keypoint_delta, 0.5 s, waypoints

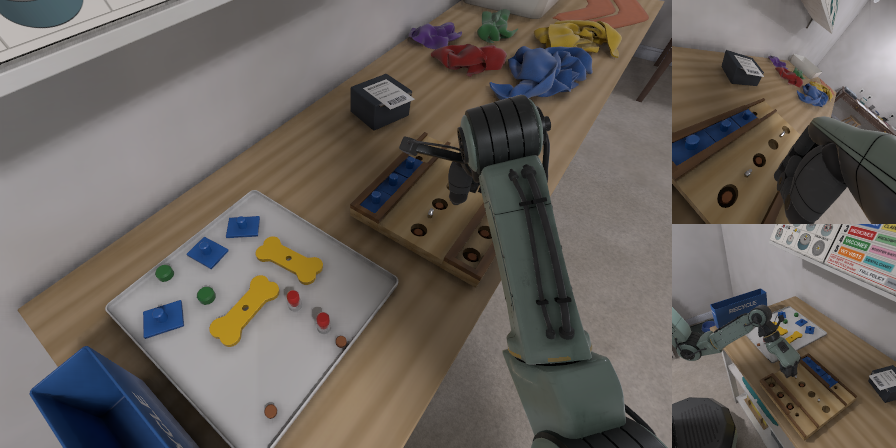R 205 471 433, -1 100 1, 46 -1 89, 0, tips 28 53 96, 23 57 149, 8 52 90, -13 48 80. Base. Camera 573, -2 78 63, 100 3 0

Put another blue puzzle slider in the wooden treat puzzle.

R527523423498501502508501495t500500500i500500501m500500500r500500500 B500500500
